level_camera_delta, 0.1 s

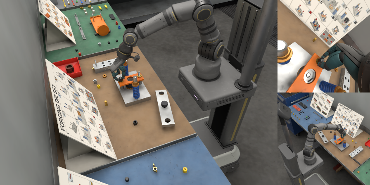R -127 733 883, 18 98 5, -94 18 -28, 4, tips 12 28 104, 13 53 105, 5 37 55. Base. Camera 825, -4 69 73, 100 5 0

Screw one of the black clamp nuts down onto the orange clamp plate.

R500500500501575501496t502512496i502486496m500500498 B500500500
